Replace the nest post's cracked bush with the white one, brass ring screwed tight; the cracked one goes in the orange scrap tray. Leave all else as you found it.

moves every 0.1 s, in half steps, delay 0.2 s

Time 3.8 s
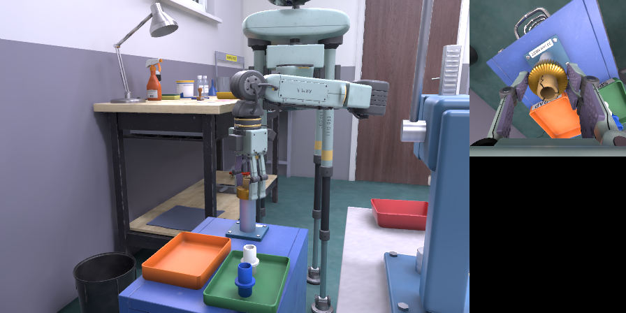C512 R510561455500600500568500426052e593508491

R500500500500386500490
R500500500500384500490e500500500
R500500500500384500500
R500500500500384500500
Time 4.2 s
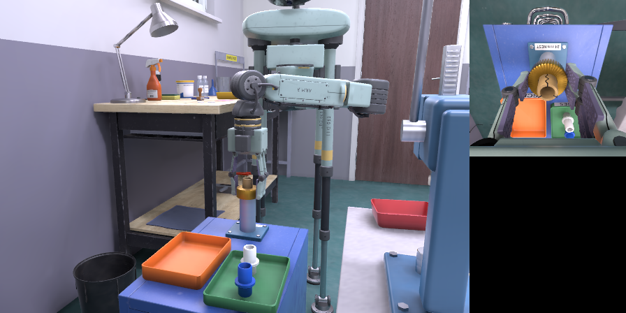C512 R510561455500600500597500477052e593507491

R498500500500384500500e500498500
R498500500500384500500
R498500500500384500500
R498500500500384500500e500500500
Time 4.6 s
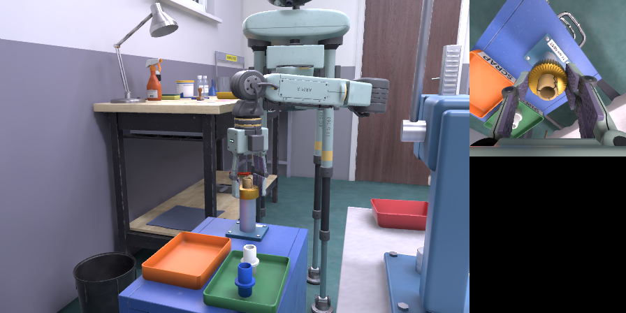C512 R510561455500600500583500556052e593507491

R498500500500384500500
R498500500500384500500
R498500500500386500500
R498500500500384500500e500498500
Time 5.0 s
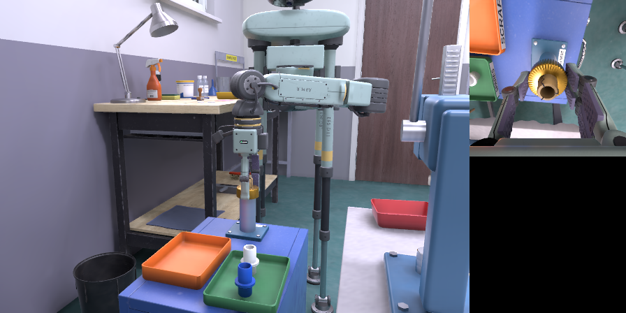C512 R510560455500600500513500599052e593507491

R498500500500384500500
R498500500500384502500
R498500500500386502500
R498500500500384502500e500500500
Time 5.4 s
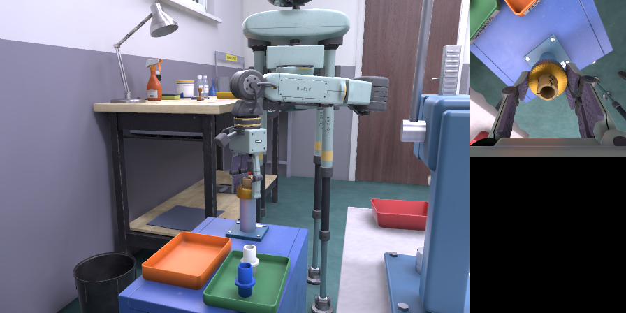C512 R510560455500600500428501569052e593505491

R498500500500384502500
R500500498500384502500
R500500498500386500500e500498500
R500500500500392500500
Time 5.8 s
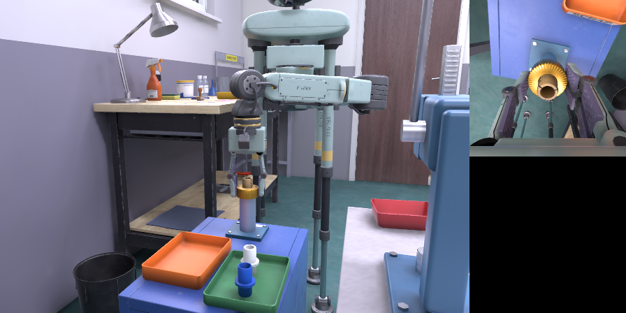C512 R510560455501600500400501503052e593505491

R500500500500430500500
R500500500500472500500
hold
hold
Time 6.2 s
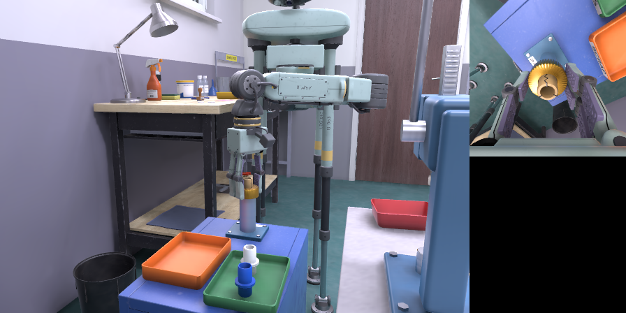C512 R510560455500600500422500438052e593504491

R500500500500504500510
R500500500500514500509
R500500500500552500500
R500500500500592500500
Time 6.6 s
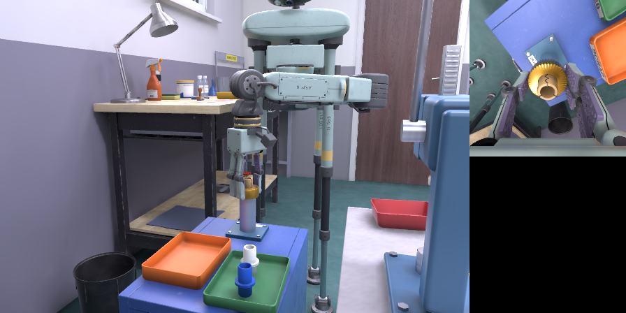C512 R510560455500600500422500437053e593504491

R500500500500612500500
R500500500500614500500e502512500
R500500500500616500500
R500500500500618500500
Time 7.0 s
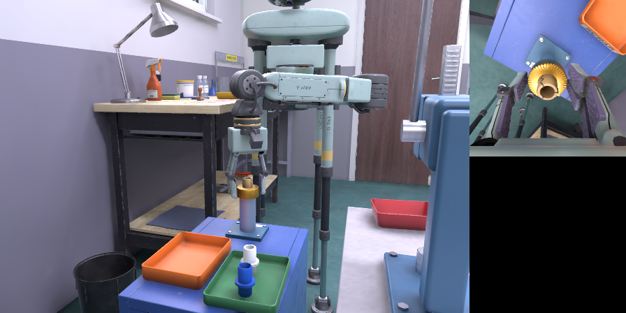C512 R510560455500600500400500495061e593505491

R500500500500616500500
R500500498500614500500
R500500498500616500500
R500500500500616500500e500508500
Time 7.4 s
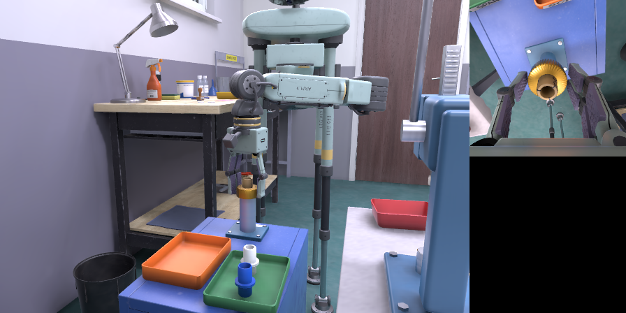C512 R510560455500600500423500564061e593506491

R500500500500616500500
R500500500500616500500
R500498500500616500500
R500500500500616500500
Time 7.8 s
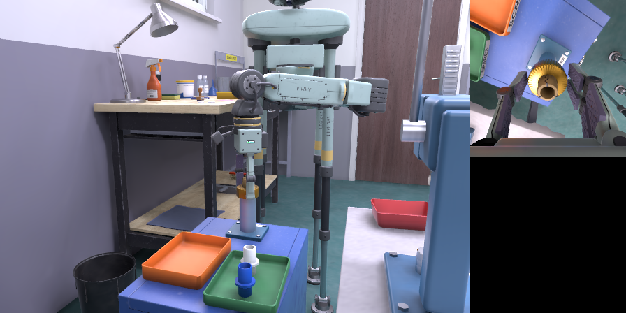C512 R510560455500600500506500600061e593507491

R500500500500614500500
R500500500500616500500e500506500
R500500500500616500500
R500500500500618500500
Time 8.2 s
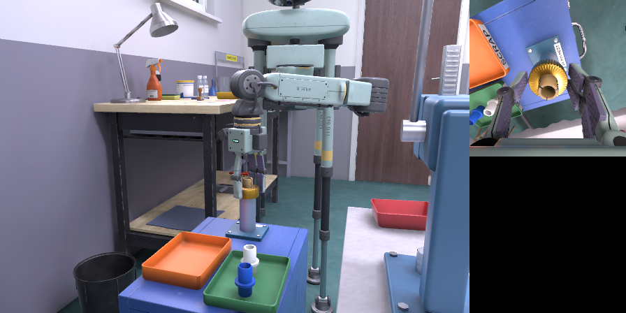C512 R510560455500600500572500570061e593507491

R500500500500616500500
R500500500500614500500
R500500500500616498500
R500500500500610500500
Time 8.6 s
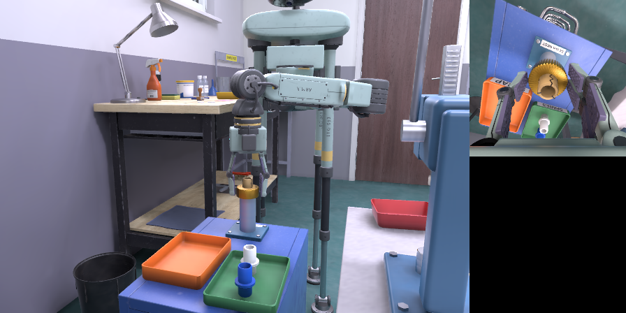C512 R510560455500600500599500484061e593507491

R500500500500570500500
hold
hold
hold
